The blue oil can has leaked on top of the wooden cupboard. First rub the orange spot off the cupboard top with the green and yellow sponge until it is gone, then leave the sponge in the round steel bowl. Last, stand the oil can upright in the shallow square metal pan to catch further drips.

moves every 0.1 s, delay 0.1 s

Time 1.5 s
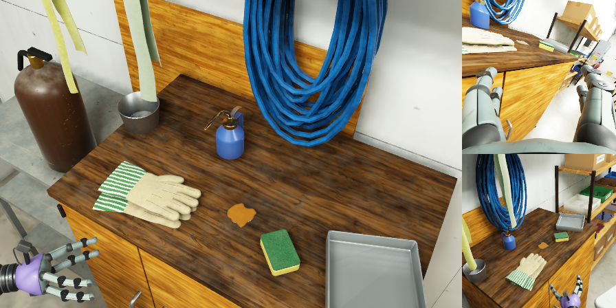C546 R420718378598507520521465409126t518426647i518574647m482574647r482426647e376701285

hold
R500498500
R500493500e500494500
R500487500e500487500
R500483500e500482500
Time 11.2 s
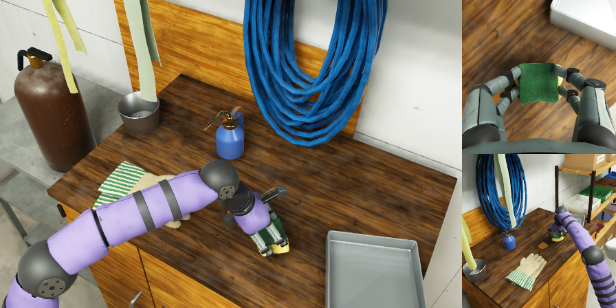C546 R520710398545588513529500404047t518467646i518529645m482537646r482462646e421669350

R475504534t500503500
R478506529i500500501m500494500r500507500
R485510520t500501501r500506500
R492515511i500501501m500495500r500505500
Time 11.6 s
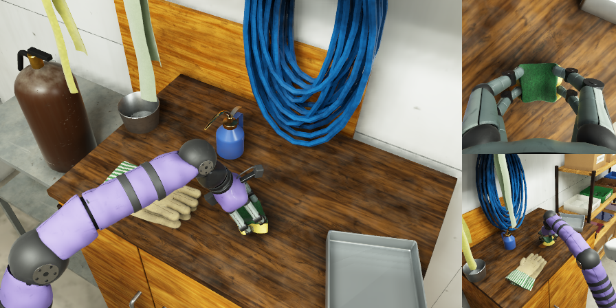C546 R509713412545588513529500404043t518470646i518529646m482537647r482461647e414669356

R497516505t500494501i500507501m500498500r500503500
R498514502t500489500i500513500m500503500r500498500
R499510501t500486499i500515499m500505499r500496499
R500505501500500500500t500487499i500512499
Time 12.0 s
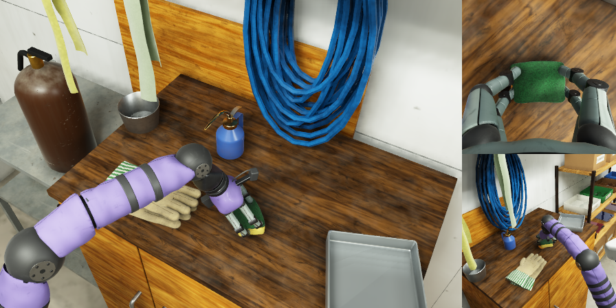C546 R508718413545588513529500404061t518463647i518540647m482544647r482456647e413669356

Rt500490500i500508499
Rt500493501m500497500r500503500
Rm500495500r500504500
Ri500501500m500494500r500505500
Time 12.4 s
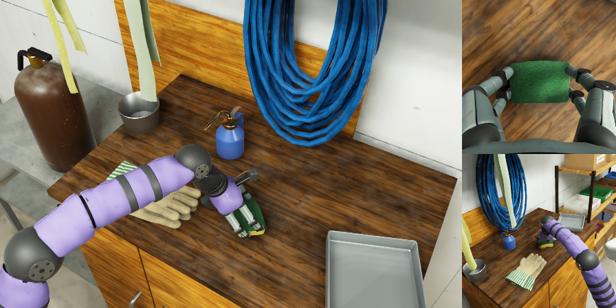C546 R508718414545588513529500404081t519452646i518548646m482549646r482453646e413669356

R499502499t500501500i500499501m500493500r500506500
R489502495i500498501m500492500
R477501492t500502500i500498501m500491501r500507501
R475501508t500503500i500497501
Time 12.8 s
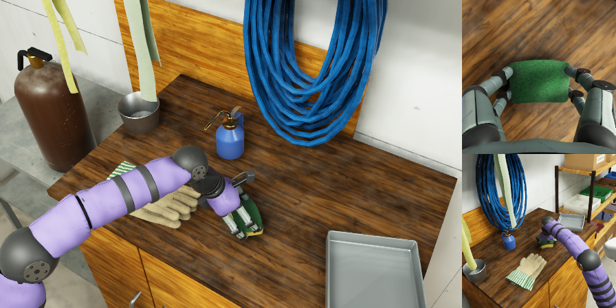C546 R505718412545588513529500404079t519452647i518547646m482547646r482454646e411668355

R483501529t500503500m500492500r500507500
R501503536t499503500i500497501m500491500
R517503528i500497500r500506500
R528502505t500502500i500496500m500490500
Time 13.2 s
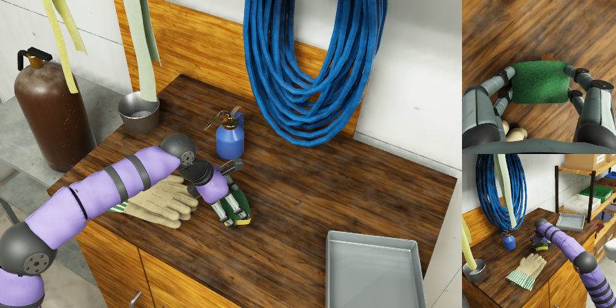C546 R501718423545588513529500404075t518455647i518546647m482546647r482456647e409669359

R530502484
R518501468t500502500i500497500
R502502462t500503500m500493499
R485501472i500499500
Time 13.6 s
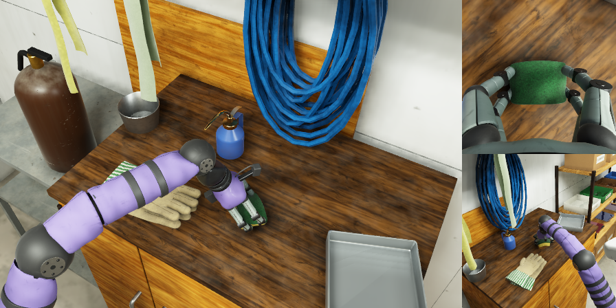C546 R509718414545588514529500404071t518455647i518542647m482541647r482455647e414669356

R473501491m500495499r500507499
R473501515t500503500
R481501532m500495500
R500502536i500499500
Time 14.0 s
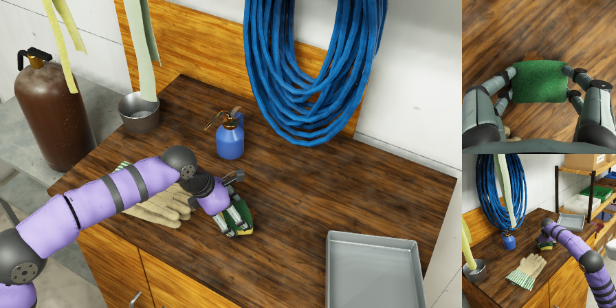C546 R500718415546588514529500404071t518457647i518543647m482543646r482457646e407666353

R517502529
R527502507r500505500
R530502485
R519501468
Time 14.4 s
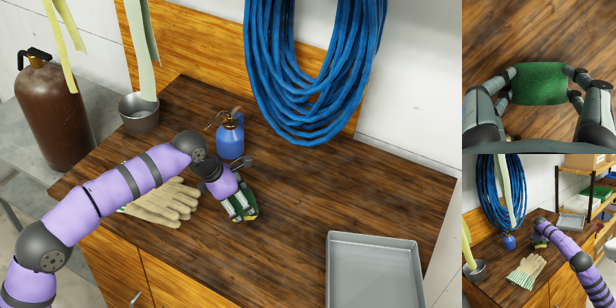C546 R507718423545588513529500404071t518457647i518543646m482544646r482457646e414673362

R504502462r500505500
R485501472
R473501489
R473501513
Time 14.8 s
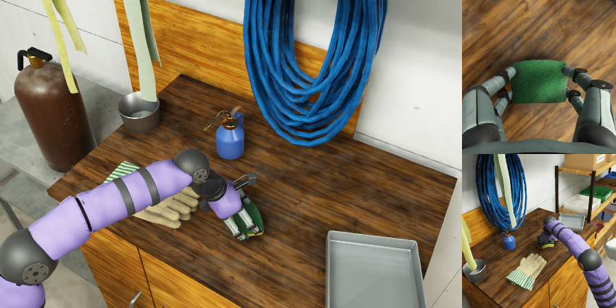C546 R506718411545588514529500404071t519457647i518543646m482543647r482456646e411667354

R480501532i500499500
R499502537t500501500m500494500
R516502531
R527502509
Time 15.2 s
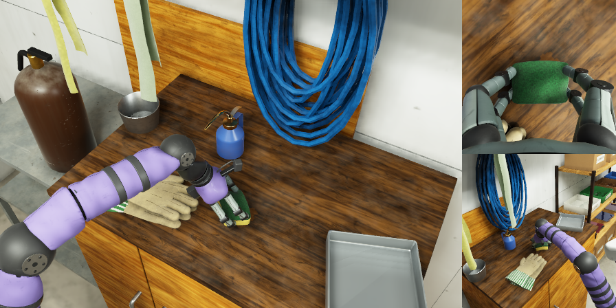C546 R501718423545588513529500404071t519457647i518544646m482544647r482457646e409669358

R530502487
R520501469
R505502461t499501500i500499501
R486500471r500506501e483479474
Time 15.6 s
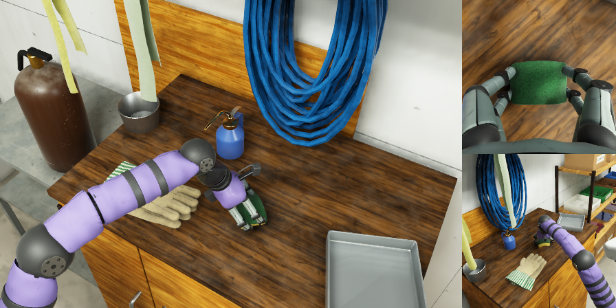C546 R510718416545588513529500404071t519456647i518543646m482543647r482456646e415672360

R474501488e479482481
R473501512t500502500
R479501532m500495499
R498502537i500498500r500506499
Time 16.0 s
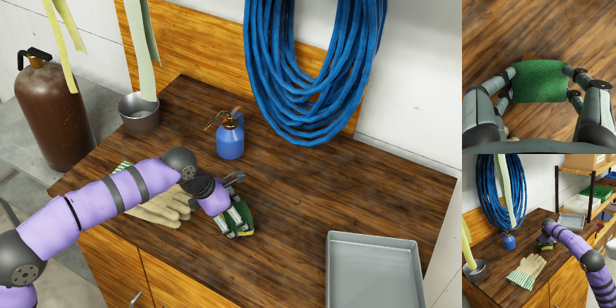C546 R500718415546588514529500404072t518456647i518544647m482544647r482457647e408665352

R515502531
R527502511
R531502489m500493500r500504500
R521501470m500493500r500504500
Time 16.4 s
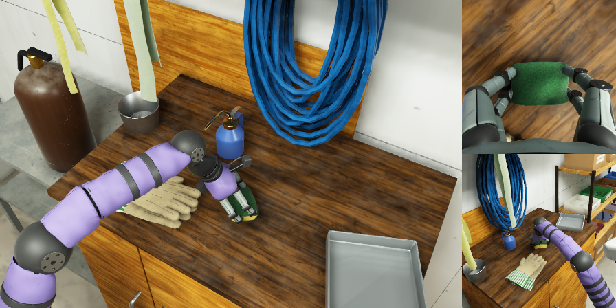C546 R506718423545588513529500404071t518457647i518544647m482544646r482457647e414673362

R506501461i500498499m500493500
R487500470t501502500i500499499
R475501487
R473501512
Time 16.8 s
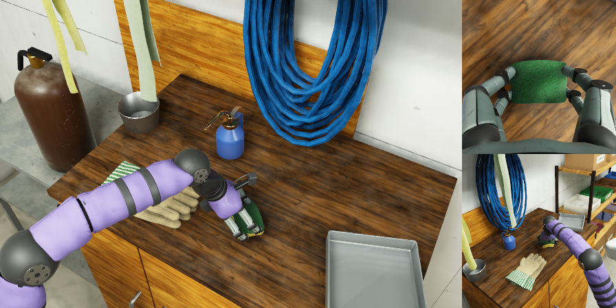C546 R506718411545588514529500404071t519456647i518543646m482543646r482456647e412667354

R479501530
R497502536m500494500
R514501532t499501500
R526502513i500498501
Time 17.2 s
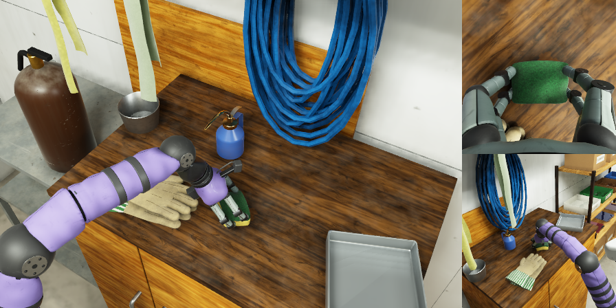C546 R502718423545588513528499404071t519457647i518544646m482544646r482456647e411671360

R531502491
R522501471
R508501462
R488500469
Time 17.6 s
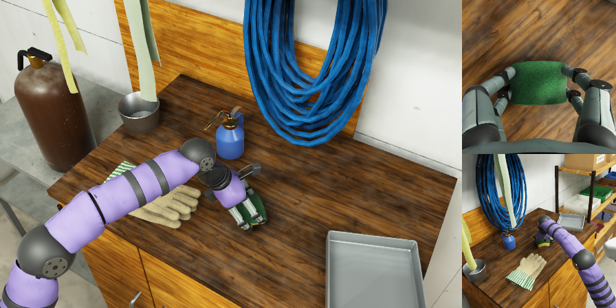C546 R510718416545588513529500404071t518456647i518542647m482542646r482456647e416672359

R475501485m500496500r500507499
R473501510t500503500i500500501
R479501530
R495502537i500499500m500494500r500506500
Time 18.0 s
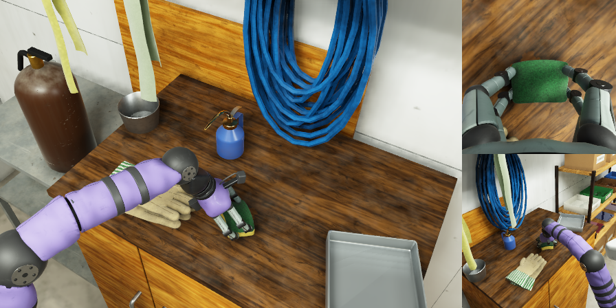C546 R500718414545588514529500404072t518457647i518544647m482545647r482457646e408665352

R512502533r500505500
R526502514
R531502493m500492500
R523501473t500500501i500498499r500504500
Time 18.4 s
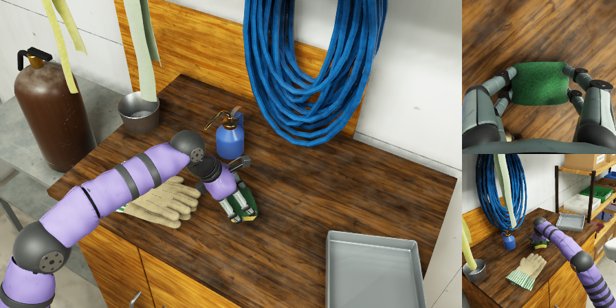C546 R506718423545588513529499404071t518457647i518544647m482545647r482458646e414672362

R509501462
R490500468t500501500i500499500r500505501
R476501484
R472501509t500503499
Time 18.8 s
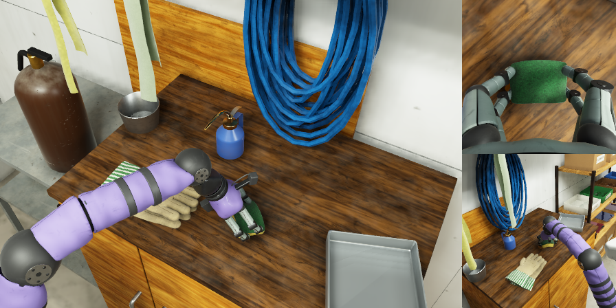C546 R507718411545588514529500404072t518456647i518543646m482543647r482455647e412668354

R477501528
R494502537m500494500
R512502534
R525502516
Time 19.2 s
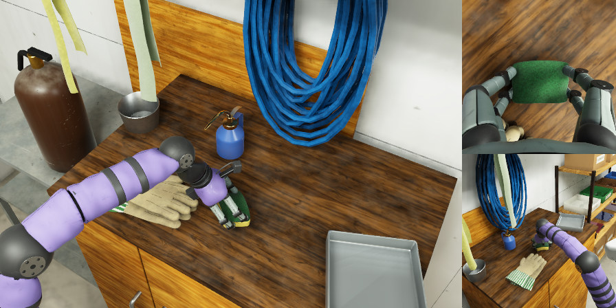C546 R500718422545588513529500404071t519458646i518544646m482544647r482457647e408668357

R531502494r500505499
R524501473t500500501i500498501
R511501462
R491501468
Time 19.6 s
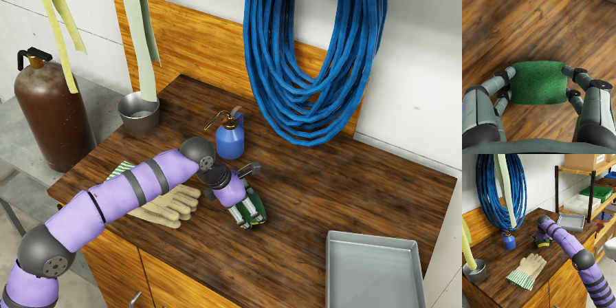C546 R510718417545588513529500404072t519455647i518543647m482543647r482456646e416672360

R476501481i500499500
R467501493t499503500
R466501499
R478501502t500503499m500495499
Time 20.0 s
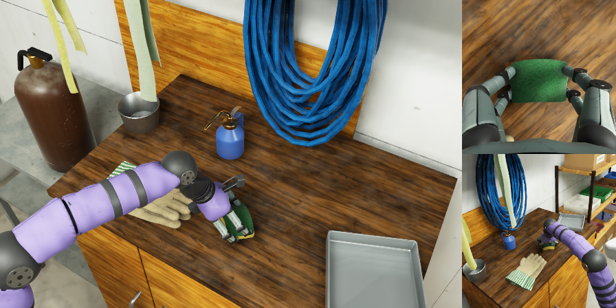C546 R499718410546588514529500404072t518456647i518543647m482543647r482456646e406664351

Rr500507500
hold
hold
R510501528
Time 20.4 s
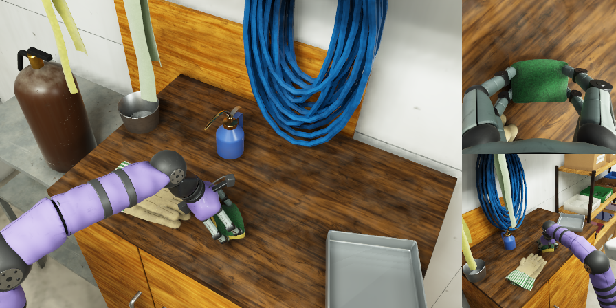C546 R496718410545588513529500404071t519457646i518544647m482544646r482457647e403662349

R521501552i500499499e533531541
R531503540r500505500
R534502507m500493500
R527501478t499500500i500498500m500493500
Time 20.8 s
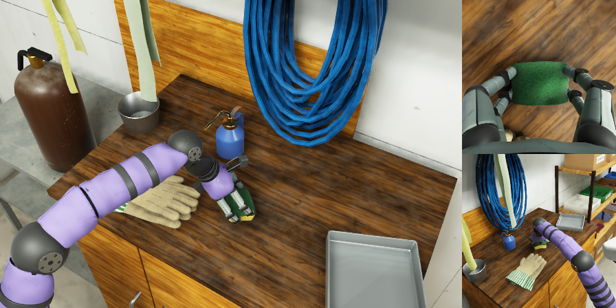C546 R505718424545588513529499404071t519457646i518544646m482544646r482457647e413671360

R516501465
R497501465r500505500
R480501476t500502501i500499501
R471501501
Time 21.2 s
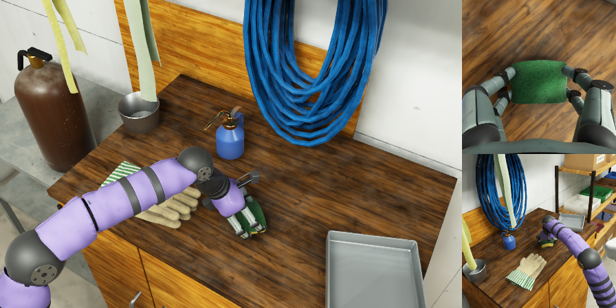C546 R508718411545588514529500404072t518456646i518543646m482543646r482456647e414668354

R473501523
R489502536m500494500
R507502536
R523502521
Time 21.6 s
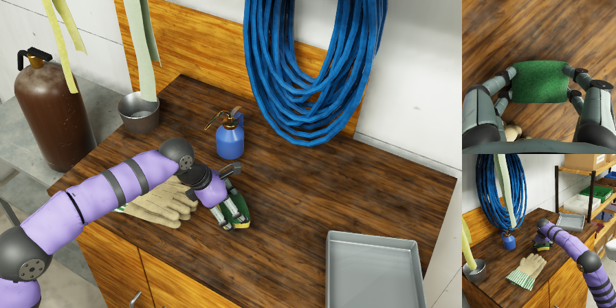C546 R500718421545588513529500404072t518457647i518544647m482544646r482457647e409667355

R531502500
R526501477i500497500
R514502463t501501499m500493500
R494501465
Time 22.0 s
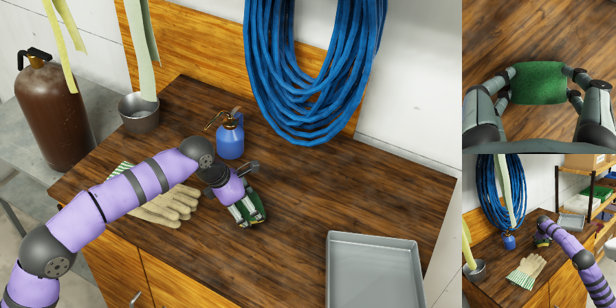C546 R510718418545588513529500404071t518456647i518542647m482543647r482456647e416672360

R479501479i500499500
R472501504t500503500m500495500r500507499
R475501525i500499500
R491502536t499502500i500499500
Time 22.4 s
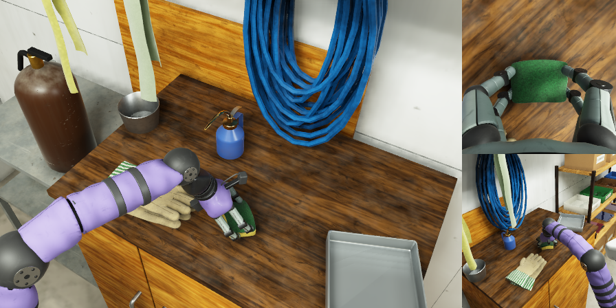C546 R501718413546588514529500404071t519457646i518543646m482544647r482457646e409665352

R509502536m500494500
R524502519r500505500
R531502496
R525501474
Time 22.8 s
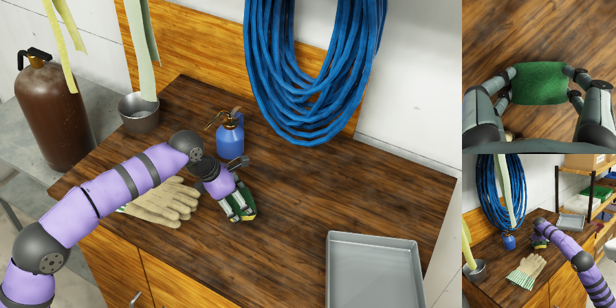C546 R505718424545588513529499404071t518457646i518544646m482544647r482457646e414672361

R512501462r500505501
R492501467m500494500
R477501482t500502501i500500501
R472501507
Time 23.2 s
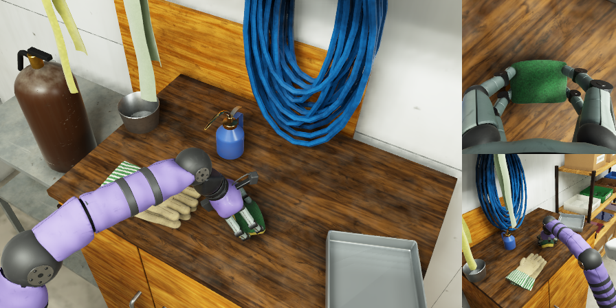C546 R507718411545588514529500404071t518456646i518543646m482543647r482456647e413668354

R477501527
R493502537m500494499
R510502535r500505499
R525502516i500497500m500493499
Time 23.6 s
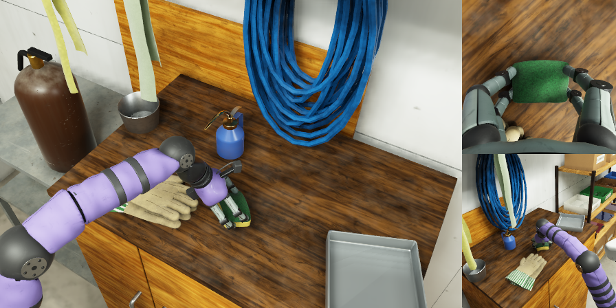C546 R500718422545588513529500404072t518457647i518545647m482545647r482457647e409668356

R532502493
R524502472m500493500
R510502462t500501499
R490501469
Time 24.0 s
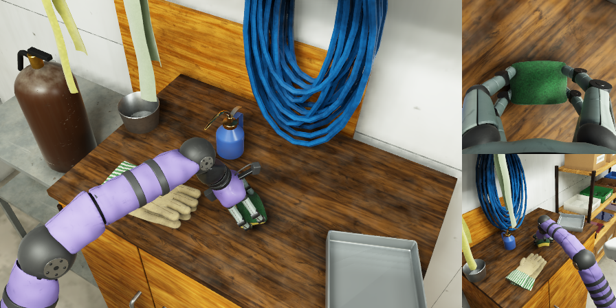C546 R510718417545588513529500404071t518456647i518543647m482543646r482456646e416672359

R475501482i500499499
R466501494m500495500
R467501500t500502500
R480501501
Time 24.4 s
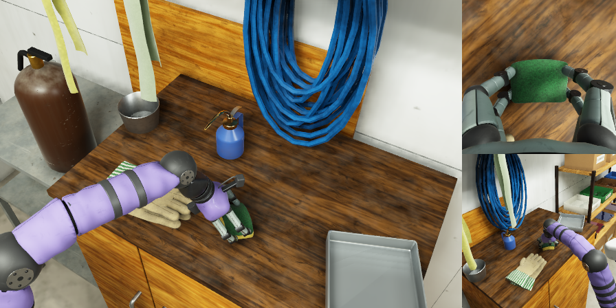C546 R499718410546588514529500404072t518456646i518543646m482543647r482456646e407664350

R493501501t500502500
hold
hold
R510501529i500499501
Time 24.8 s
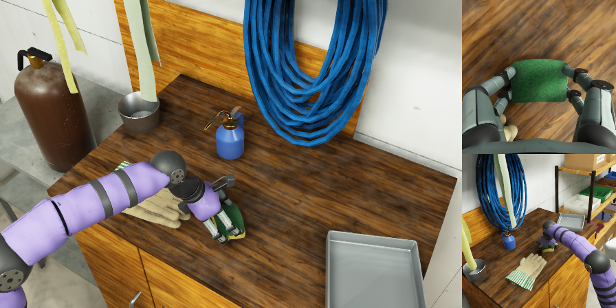C546 R496718410546588513529500404072t519456646i518543646m482543647r482456646e403662348

R521502552e533530541
R531505540t499502500i500498501r500506500
R534503506m500494500
R527501479
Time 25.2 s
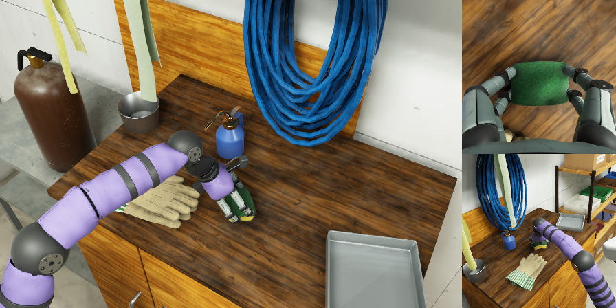C546 R505719424545588513529499404071t518457646i518544647m482544646r482457646e413671360

R517502465
R497502465
R481501475t500502501
R472501500t501502501i500499500
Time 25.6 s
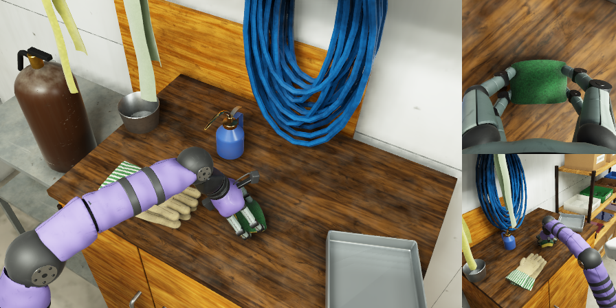C546 R508719411545588514529500404071t518456646i518543647m482543647r482456647e414668354

R474502522
R489502535
R505502537
R522503522
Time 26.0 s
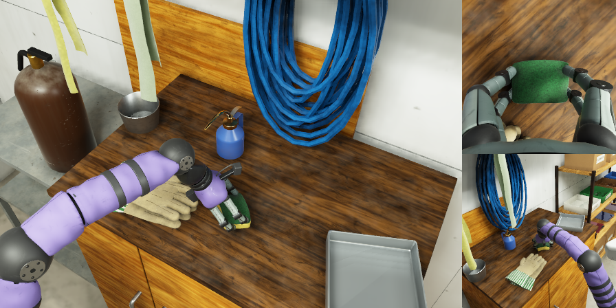C546 R500718420546588513529500404071t519457647i518544647m482544647r482457647e409667355

R531502501t500501499
R527502478
R515502463t499501499
R495501465i500499500r500505500
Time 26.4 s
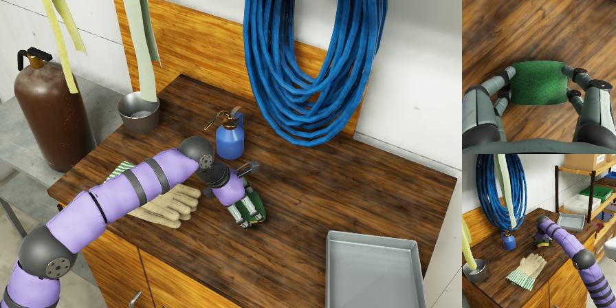C546 R510719418545588513529500404071t519456646i518543647m482543647r482456646e417672359

R479501478
R473501503i500499499
R475501524t500503500
R490503536
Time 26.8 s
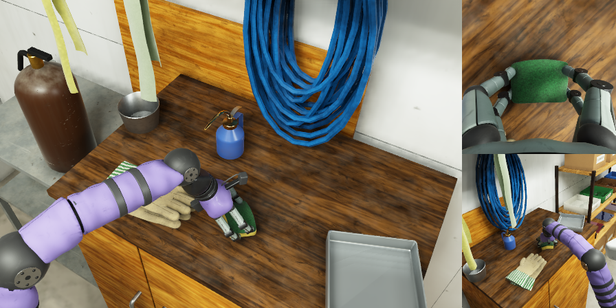C546 R501718413546588514529500404072t518456646i518544646m482544647r482456647e409665351

R507502536t500502501i500498500
R523502520
R531503498
R526502476t500501500i500498501m500493500
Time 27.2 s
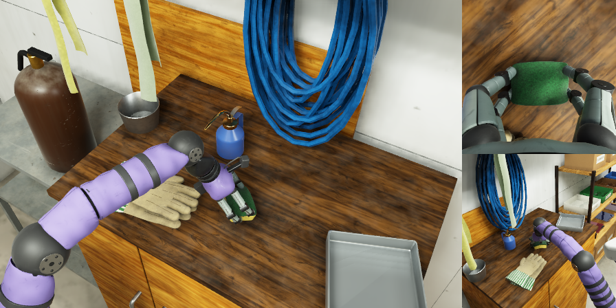C546 R505719424545588513529500404071t518457647i518544646m482544647r482457647e414672360

R514502463i500498501
R494501466
R478501479
R472501504m500496500
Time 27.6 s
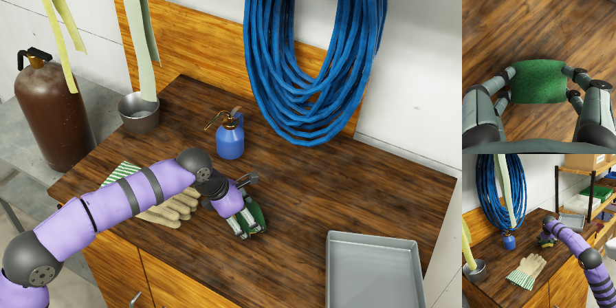C546 R507719411545588514529500404071t518456647i518543647m482542647r482456647e413668354

R476502526
R492503537i500499500
R509502536
R524502518
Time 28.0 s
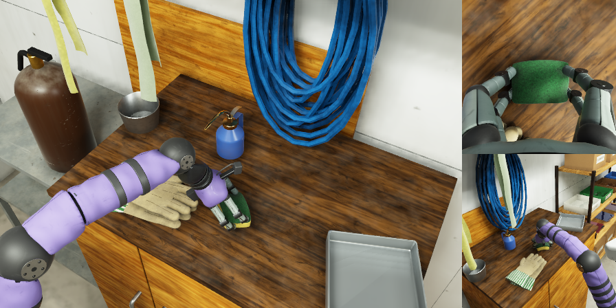C546 R500718421545588513529500404072t518457647i518544647m482545647r482457647e409667356

R531502496
R524502475
R512502463i500498500m500493499
R492501467t500502499
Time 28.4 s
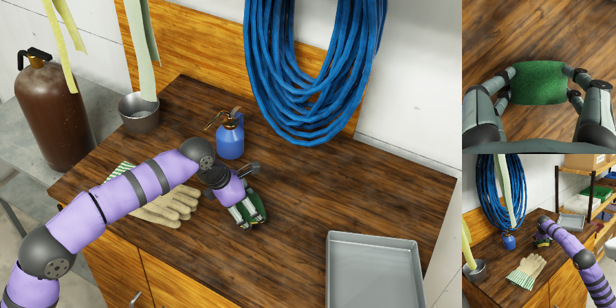C546 R510719417545588513529500404071t518456647i518543647m482543647r482456647e417672359

R477501481m500495500
R472501507
R477502527t500503500
R493503537m500495500e509513520
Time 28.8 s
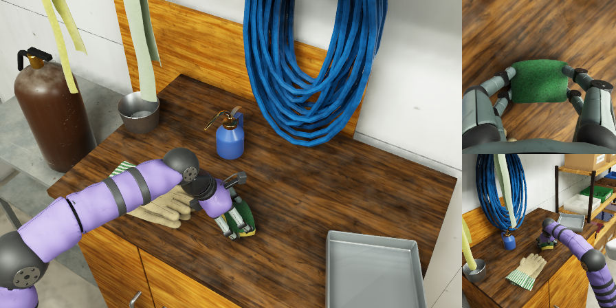C546 R501718414546588514529500404071t518457646i518544646m482544647r482456647e409665352

R510502535m500494500
R526502516i500498501
R531502494t500501501
R524502472m500493500
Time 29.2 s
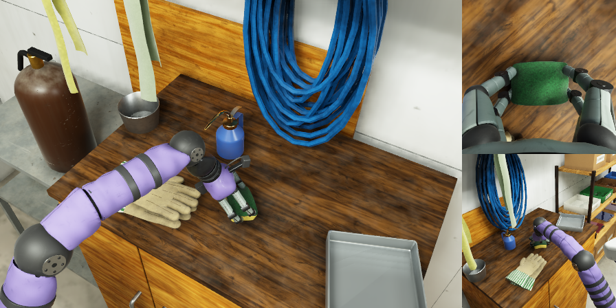C546 R507718422545588513529499404071t519457646i518544647m482544647r482457647e417673360

R510502462t500501501i500498500
R490501468t500502500
R475501481
R468502492
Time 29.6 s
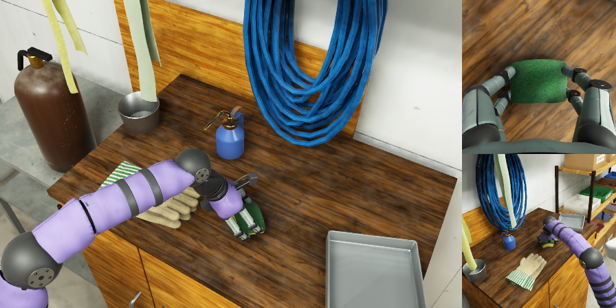C546 R506719411545588514529500404071t519456647i518543647m482542647r482456647e413667353

R468502496i500499500m500496500
R480502498r500506500
hold
Rm500495499
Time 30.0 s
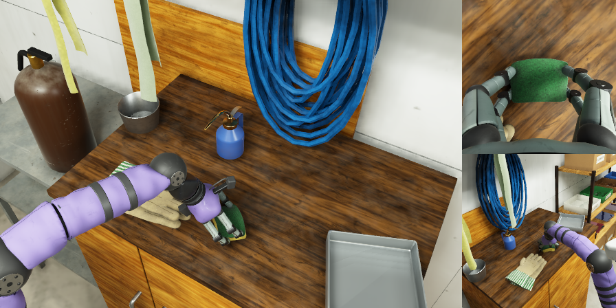C546 R496719409546588514529500404072t519456647i518544647m482544647r482456647e404661346

hold
R502501502
R515501512
R529502520
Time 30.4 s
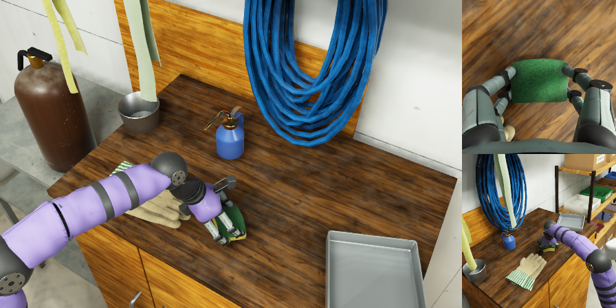C546 R497718409545588513529500404071t519456647i518544647m482544646r482457647e404662347

R539503515t499502499i500498499m500494500
R539502501
R528502485
R514502476i500499500m500494500
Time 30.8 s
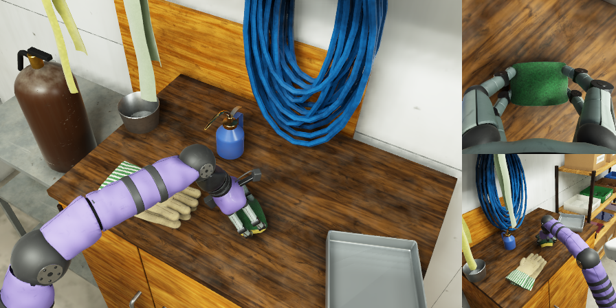C546 R511719413545588513529500404071t518456646i518543646m482544646r482456647e416670355

R493501475
R476501481i500500501
R470501496t500503501
R475501511m500495501
